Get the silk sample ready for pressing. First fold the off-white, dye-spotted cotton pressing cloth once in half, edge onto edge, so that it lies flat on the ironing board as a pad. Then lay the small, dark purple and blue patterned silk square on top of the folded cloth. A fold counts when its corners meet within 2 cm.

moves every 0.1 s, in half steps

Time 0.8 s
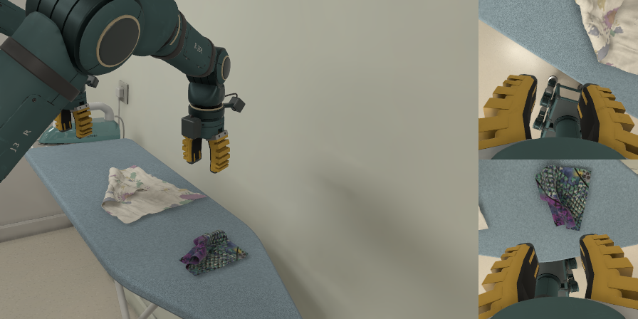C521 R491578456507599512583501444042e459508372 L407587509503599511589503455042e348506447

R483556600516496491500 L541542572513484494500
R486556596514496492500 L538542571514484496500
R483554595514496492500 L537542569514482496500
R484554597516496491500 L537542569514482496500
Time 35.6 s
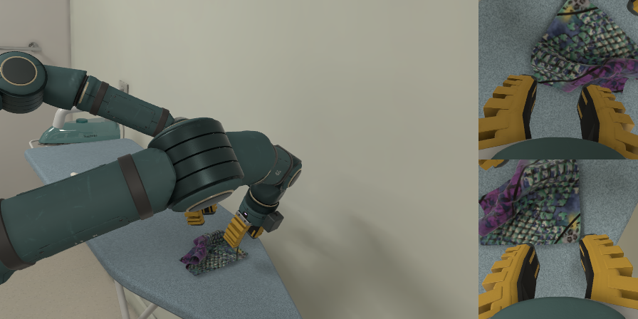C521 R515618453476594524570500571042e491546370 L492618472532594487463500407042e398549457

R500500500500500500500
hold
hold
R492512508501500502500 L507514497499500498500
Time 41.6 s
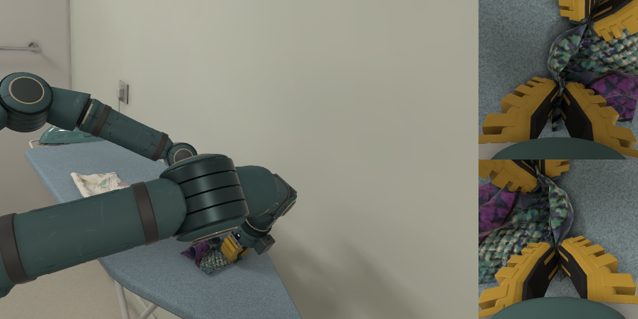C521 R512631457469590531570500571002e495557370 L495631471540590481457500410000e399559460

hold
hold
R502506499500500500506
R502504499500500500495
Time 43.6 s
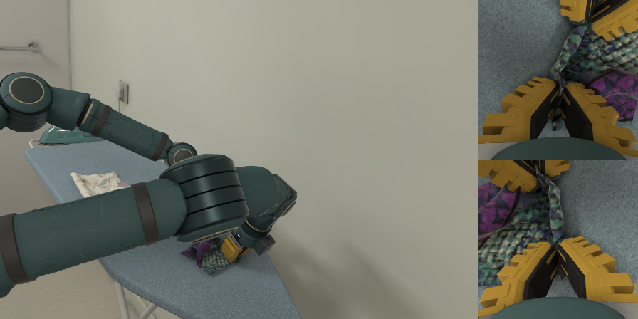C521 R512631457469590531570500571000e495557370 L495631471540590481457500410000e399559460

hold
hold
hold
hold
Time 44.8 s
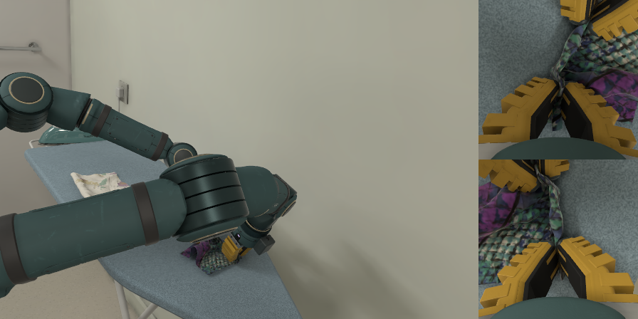C521 R512631457469590531570500571000e495557370 L495631471540590481457500410000e399559460

hold
hold
hold
hold
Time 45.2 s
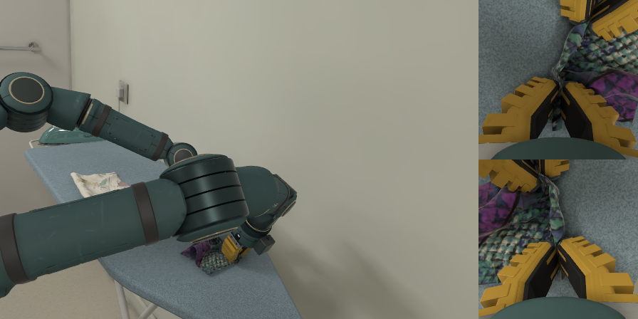C521 R512631457469590531570500571000e495557370 L495631471540590481457500410000e399559460

hold
hold
hold
hold
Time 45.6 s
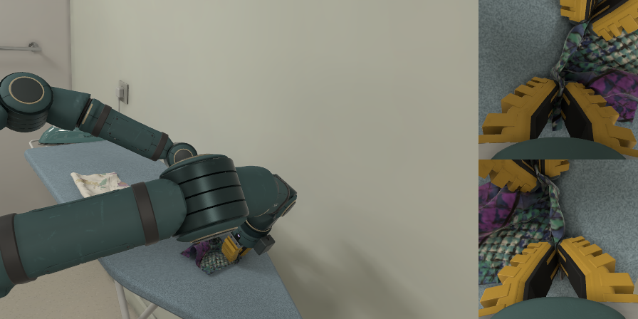C521 R512631457469590531570500571000e495557370 L495631471540590481457500410000e399559460

hold
hold
hold
hold
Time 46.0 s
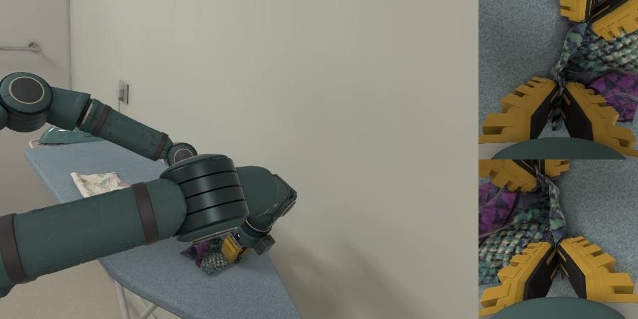C521 R512631457469590531570500571000e495557370 L495631471540590481457500410000e399559460

hold
hold
hold
hold
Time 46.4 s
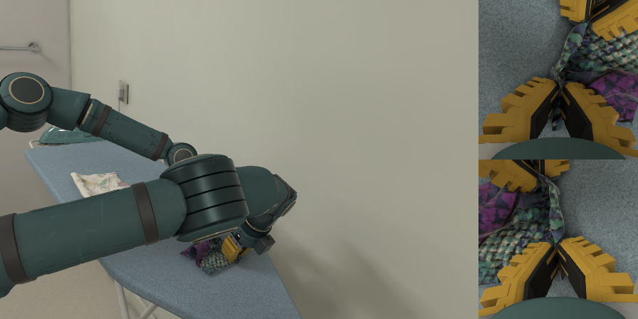C521 R512631457469590531570500571000e495557370 L495631471540590481457500410000e399559460

hold
hold
hold
hold
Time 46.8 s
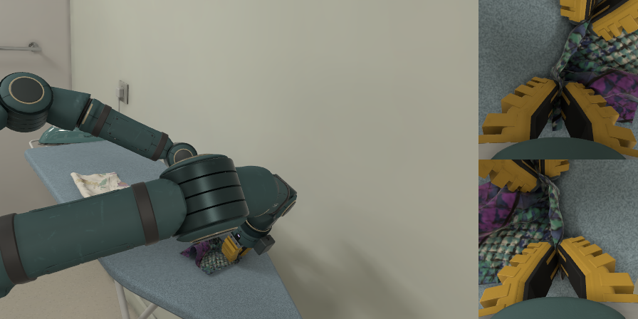C521 R512631457469590531570500571000e495557370 L495631471540590481457500410000e399559460

R496480495497500499500 L497482497501502502500
R491452491497502499500 L490454493501506502500e486472504
R483424486499502498500 L483424492503510503500
R475414483498502496500 L473414493504512505500
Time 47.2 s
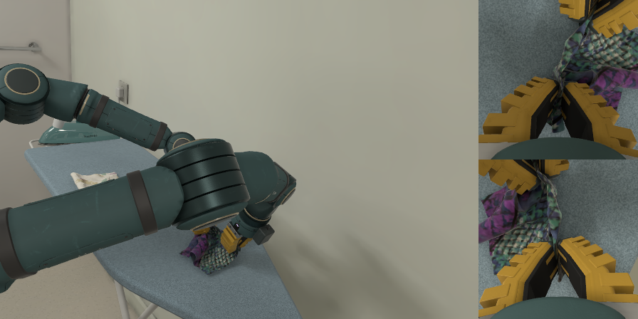C521 R510622455470590531571500571000e493549367 L493622470538591481453501412000e396553460

R471412484497504497500 L469412494502514505500
R468416488495504498500 L467416495502514505500
R465422489497502497500 L464420498503516507500
R465432489497502497500 L463430501503516507500
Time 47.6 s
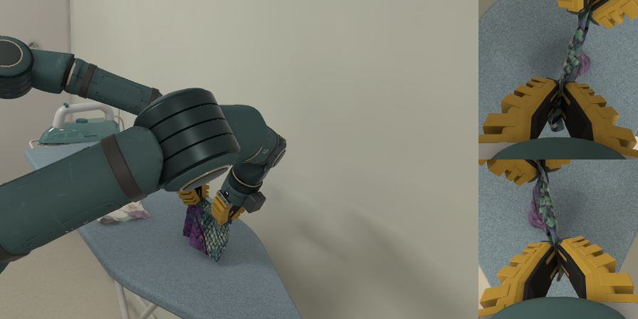C521 R503604453473592529572500569000e488535363 L486604469532593480444501417000e390542460

R472450491497504497500 L470450502502514505500
R480464496 L479464503502510505500
R492482497 L488482503502506504500
R499494498 L496494502
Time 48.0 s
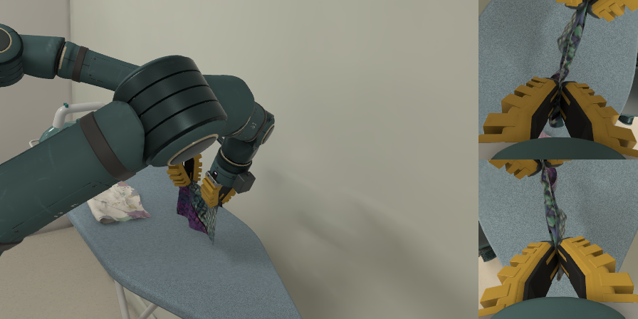C521 R498595451475592528574499568000e484528360 L481595469527594479438500422000e387537459

hold
hold
hold
hold
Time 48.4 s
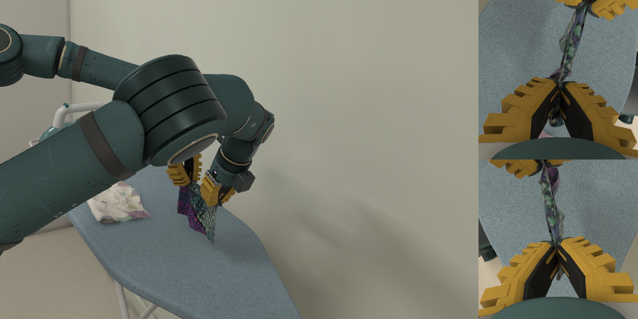C521 R498595451474592528574500568000e484528360 L481596469527594479438500422000e387537459

hold
hold
hold
hold
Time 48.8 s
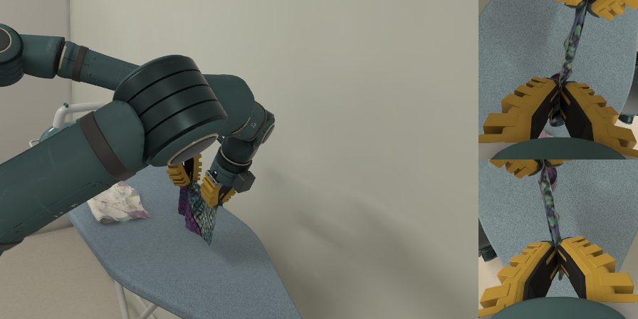C521 R498595451474592528574500568000e484528360 L481596469527594479438500422000e387537459

hold
hold
hold
hold
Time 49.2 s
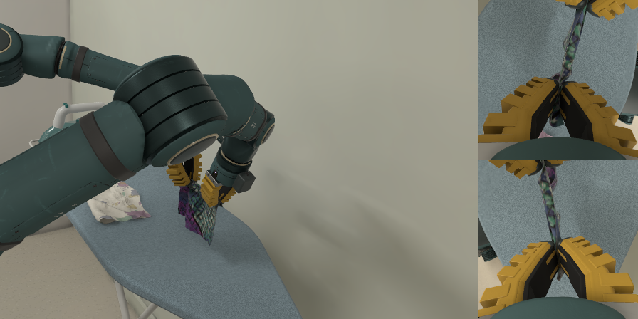C521 R498595451474592528574500568000e484528360 L481596469527594479438500422000e387537459

hold
hold
hold
hold
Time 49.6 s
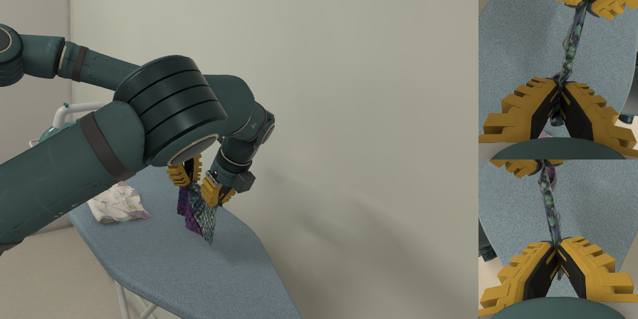C521 R498595451474592528574500568000e484528360 L481596469527594479438500422000e387537459

hold
hold
hold
hold
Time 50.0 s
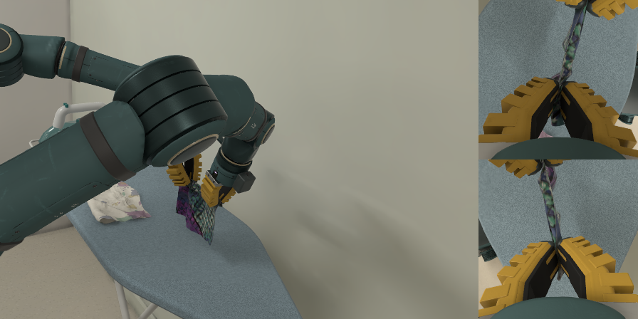C521 R498595451474592528574500568000e484528360 L481596469527594479438500422000e387537459

hold
hold
hold
hold
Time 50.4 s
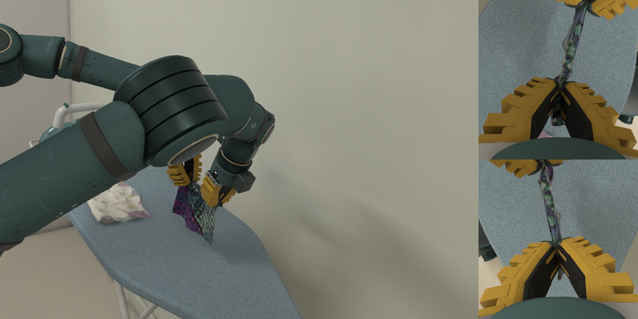C521 R498596451474592528574500568000e484528360 L481596469527594479438500422000e387537459

hold
hold
hold
hold
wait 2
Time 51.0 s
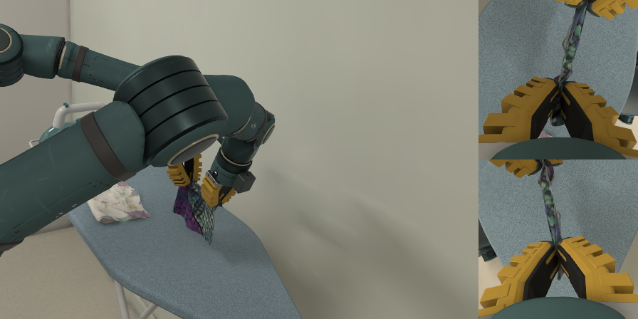C521 R498596451474592528574500568000e484528360 L481596469527594479438500422000e387537459

hold
hold
hold
hold
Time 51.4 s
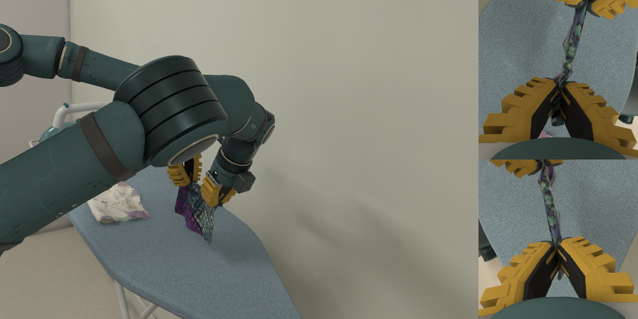C521 R498596451474592528574500568000e484528360 L481596469527594479438500422000e387537459

hold
hold
hold
hold
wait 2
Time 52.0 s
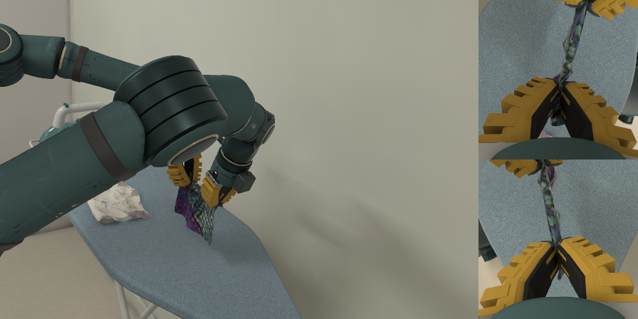C521 R498596451474592528574500568000e484528360 L481596469527594479438500422000e387537459

hold
hold
hold
hold
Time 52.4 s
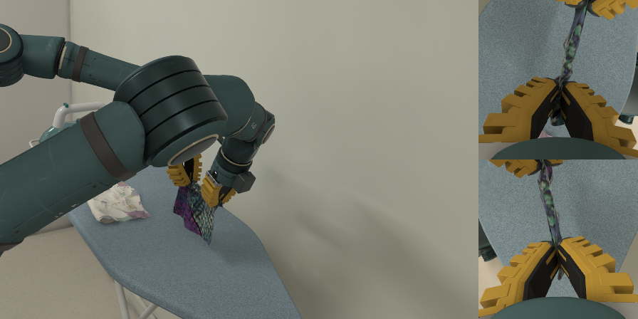C521 R498596451474592528574500568000e484528360 L481596469527594479438500422000e387537459

hold
hold
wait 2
R475500507499502498500 L474500511
R446500517 L446500522500502500500
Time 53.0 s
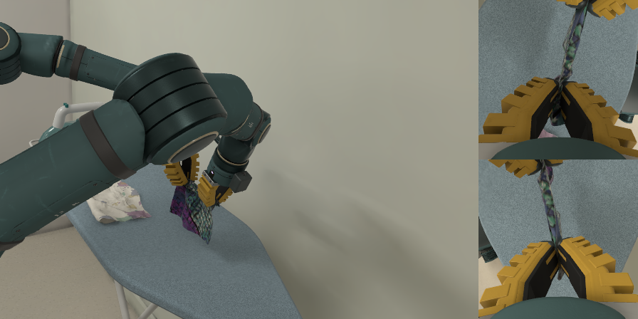C521 R495596452475593528574500567000e484527361 L478596470527594479438500422000e385536460

R422500526497504499500 L422500531500502500500
R410500529498504501500 L412502533501504502500
R408502530500504500500 L409502536501506502500
R406502531500506500500 L409502536501506502500e423480519
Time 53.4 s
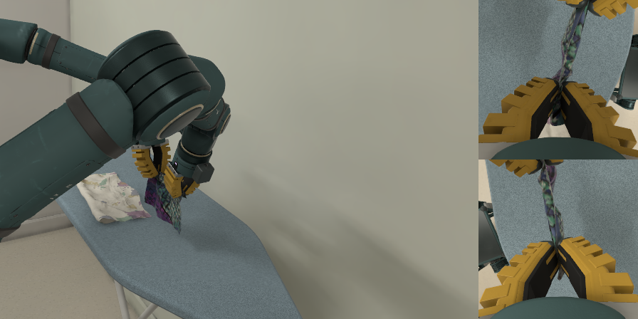C521 R476596459476593528576500565000e479523365 L460596477526594479435500424000e370530464

R403500532500506500500 L404502536501504502500e423482515
R405500532499506498500 L407502537501504502500e425482509
R402502531499506498500 L406500535501506502500
R400500531500506500500 L407500537501506502500
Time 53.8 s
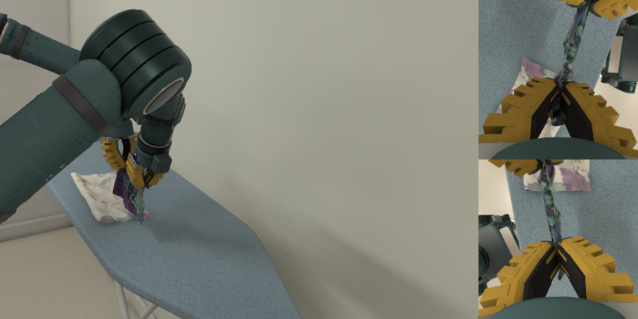C521 R455596466478593529579500561000e472519373 L440596485524595479432501427000e354526467

R405502532500506500500e468494541 L409502536501506502500
R407504533498506501500 L409504536501506502500
R407506537498506501500 L410506540501506502500
R405506542499506498500 L411508546501504502500
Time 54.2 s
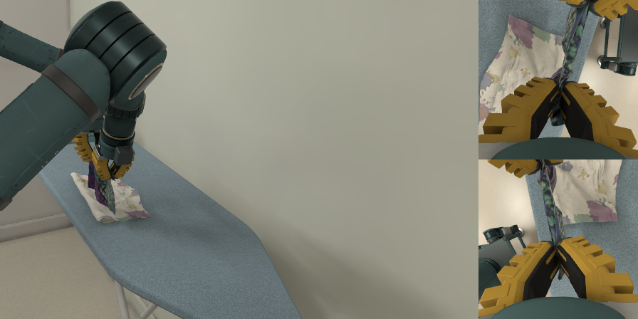C521 R436597473479594529581500558000e464518383 L421597493523595478429501429000e341523466

R411512546499506498500 L417512550501504502500
R415518551500506500500 L421516555501506502500
R429522551500506500500 L435522555501506502500
R437522550500506500500 L443524554501506502500
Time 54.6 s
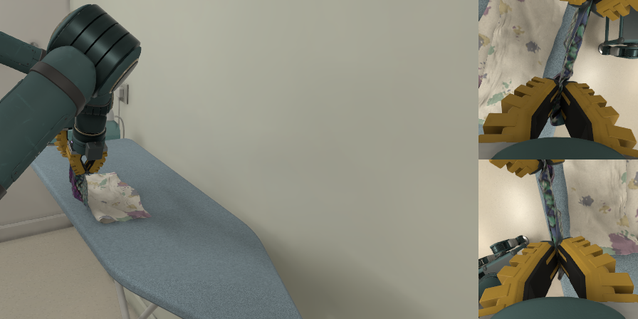C521 R419601484481594529584500555000e454520395 L405601505521595478427500432000e332525467

R453520541499506498500 L459520545501504502500
R471518533 L476516535501504502500
R503518527500502500500 L505516526
R532522527 L532522527501500502500
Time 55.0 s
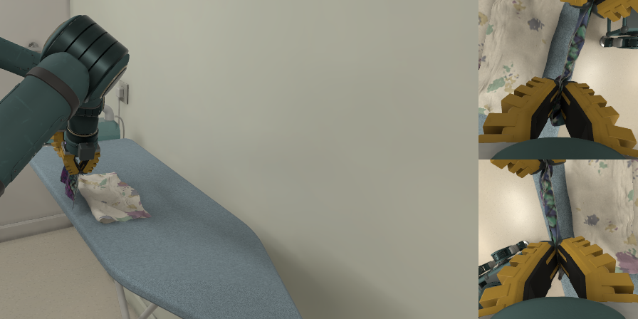C521 R415605491482594529585500552000e448524403 L403605512520595478425500434000e332530470

R551528532 L551528532
R558534536 L558532536
R558536537 L558536537
R558540537 L558540537502500499500
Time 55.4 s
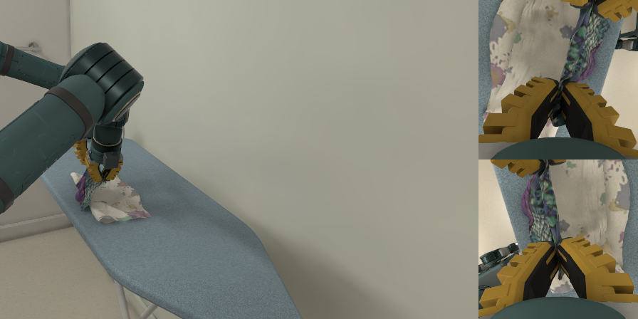C521 R426611498482594529585500552000e453533407 L413611519519596478425499434000e343540476

R558542536 L558542536
R554542533 L554542533
R551540530 L549542531
R543538529 L543538529
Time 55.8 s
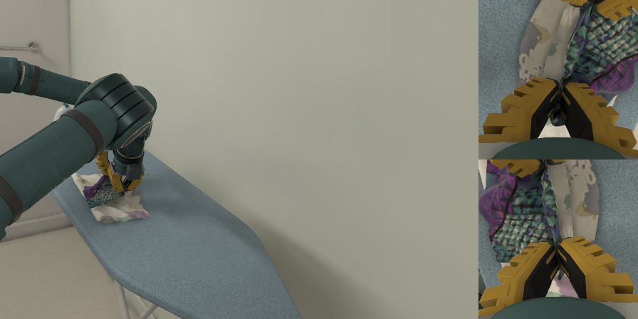C521 R439621506482594529585500553000e456545412 L426621526519596478425500434000e357553479

R535530524 L536530521
R524524515 L524524515
R511524506 L510524509
R500530500 L503530501
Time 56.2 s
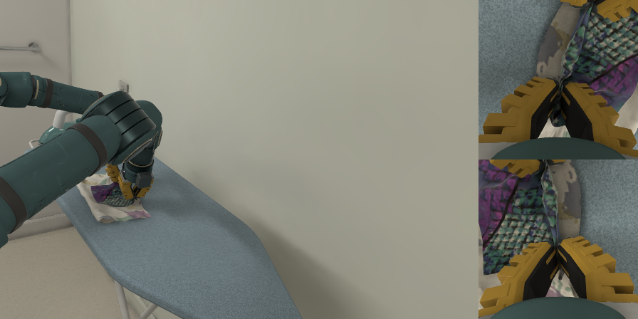C521 R443627508482594529585500553000e457552415 L430627529519596478425500434000e365561480

R495530498 L495530498
R493524494 L491524495
R494512496 L494512496
hold
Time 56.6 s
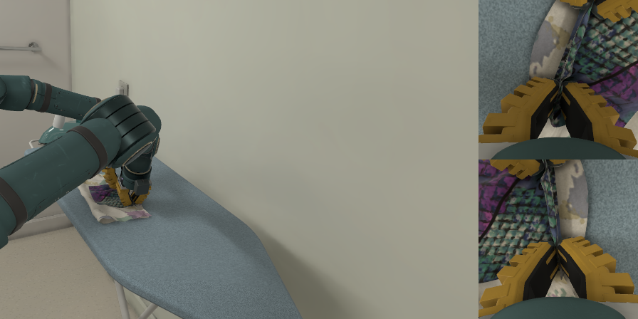C521 R442631508482594529585500552000e457554415 L429631528519596478425500434000e363563480

R500502500
hold
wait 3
R503502501500500500540 L502500504500500500540
R506502504 L506502504
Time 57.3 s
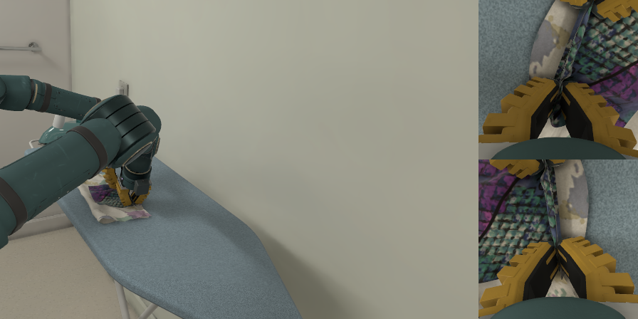C521 R442631508482594529585500552000e457554415 L429631529519596478425500434000e363563480

R511502506 L512502508
R516502511 L516500511
R516502512 L518502512
R516500511 L517500510
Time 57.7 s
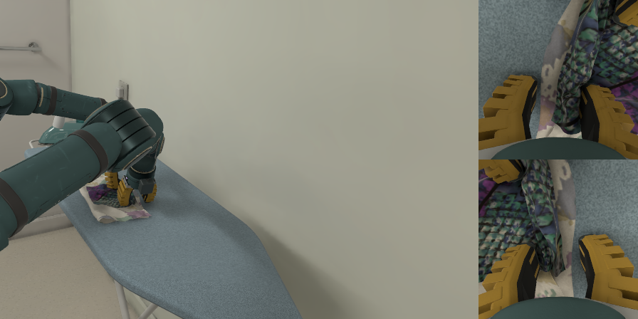C521 R445631510482594529585500553041e457556416 L432631531519596478425500434041e368566479

R513482505497500499500 L510482509501500502500
R508460499496500495540 L501460506503500503540
R499438487493500494540 L487438506506500504540
R491432475491500495540e498452481 L474432505506500504540
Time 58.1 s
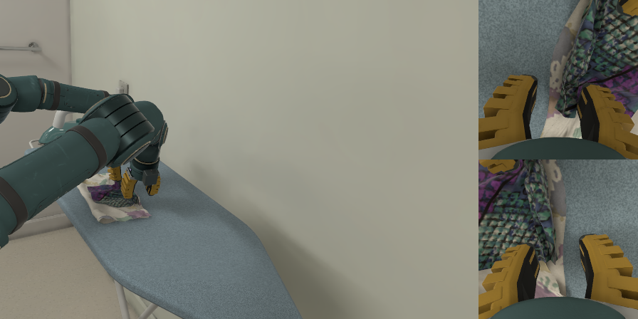C521 R447623509484595526585500552042e455552416 L432623532517597480425500434042e369563478

R486436463491500495540e504444474 L462436504504500505540
R481446454491500495531 L450446500504500505537
R479452453490500493500 L447452499506500504500
R479458459490500493500 L452458500506500504500e453456497
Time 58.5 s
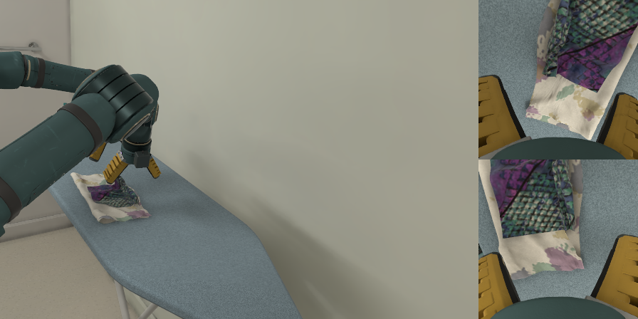C521 R443611500488597520585500552082e456540410 L423611533514598485425501434082e360551478

R484468468491500495500 L463468501504500505500
R490478478492500497500 L476478500502500505500
R494488487 L487488499
hold
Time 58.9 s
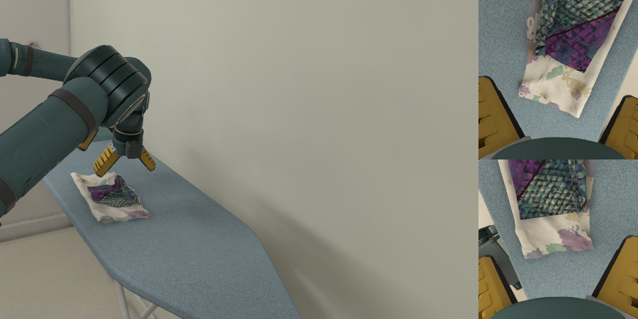C521 R441606495491598515585500552087e454534407 L417606533511599487425500434087e355545477

hold
hold
hold
hold
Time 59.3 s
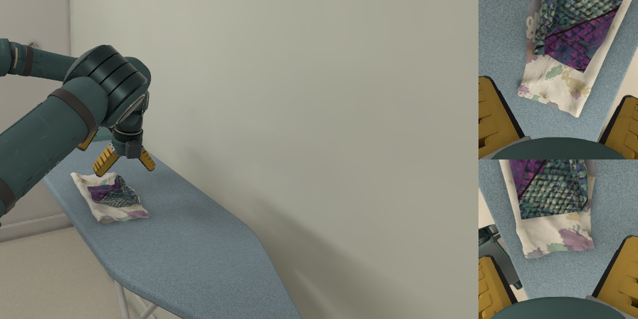C521 R440606495491598515585500552087e454534407 L417606533511599487425500434087e355546477

hold
hold
hold
hold
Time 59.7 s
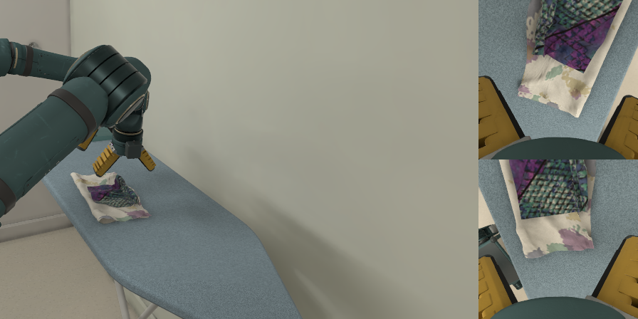C521 R440606495491598515585500552087e454534407 L417606533511599487425500434087e355546477

hold
hold
hold
hold
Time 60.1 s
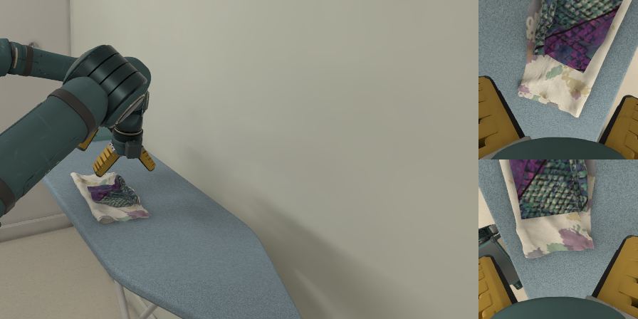C521 R440606495491598515585500552087e454534407 L417606533511599487425500434087e355546477

done
